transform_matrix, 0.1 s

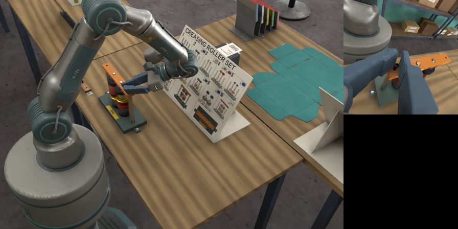R 336 -19 209, -65 63 -43, 67 74 8, 8. Base. Camera -264 -873 1111, 49 50 -71, 71 -70 0
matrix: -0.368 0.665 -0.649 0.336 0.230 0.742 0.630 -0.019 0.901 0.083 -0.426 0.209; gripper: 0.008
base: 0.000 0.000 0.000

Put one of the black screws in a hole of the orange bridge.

matrix: -0.368 0.666 -0.649 0.336 0.230 0.742 0.630 -0.019 0.901 0.083 -0.426 0.207; gripper: 0.006
